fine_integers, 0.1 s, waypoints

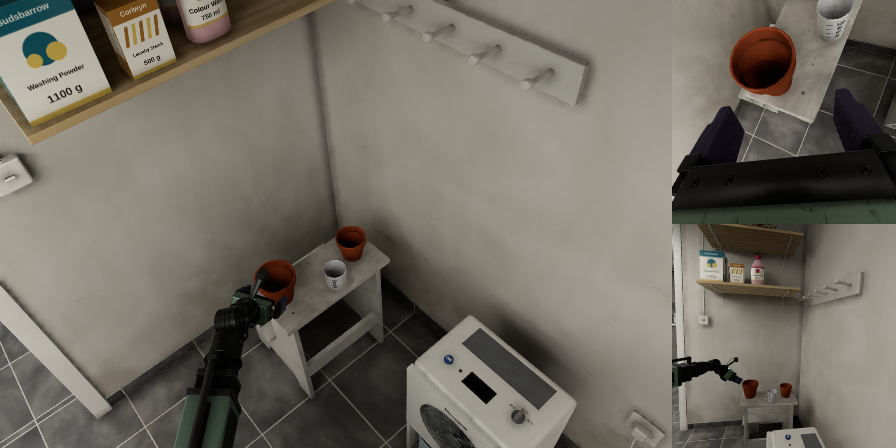R 451 -427 684, 43 -66 -61, -87 -49 -7, 94. Base. Camera -378 -124 1878, 56 -37 -74, -63 -77 -9
45146,-42721,68437,21576,-13054,11087,9400,0,0,0

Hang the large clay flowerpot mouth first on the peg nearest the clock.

45141,-42710,64980,21400,-13086,11238,9400,58,-4,0
